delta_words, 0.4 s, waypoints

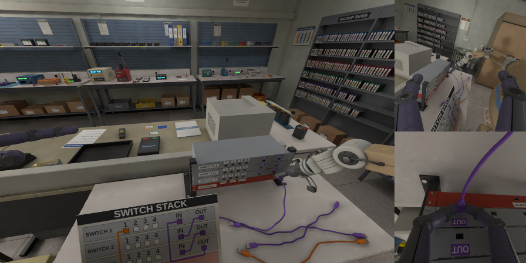R 391 528 454, -19 86 48, -96 -7 -26, 8, tips 0 -12 146, 0 12 146. L -230 124 175, 93 7 37, 37 -30 -88, 126, tips 0 75 146, 0 -74 147. Base. Head -10 32. Camera 1449, 0 53 85, 100 0 0

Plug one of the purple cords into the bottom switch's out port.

R left 2 away 6 tipaway 0 close 8t500514494i500479490 L right 0 B500500500
